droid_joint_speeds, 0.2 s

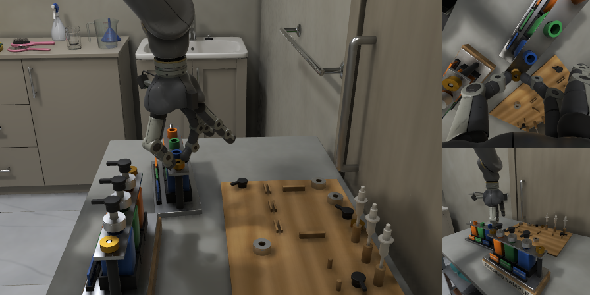R joints -10 27 23 116 -24 44 -27, 479 252 136, 1 6 -100, 56 83 5, 16, tips 0 -21 175, 30 115 165, 0 18 177, -30 119 162. Torso joints 833. Camera 748 -539 537, -20 89 -42, 98 22 0

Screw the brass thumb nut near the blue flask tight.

[-0.45, -0.08, -0.51, 0.01, 0.32, -0.07, 1.84, 0.99, 0.000, 0.000, 0.000, 0.000, 0.000, 0.000, 0.000, 0.000, 0.000, 0.000, 0.000, 0.000, 0.000]
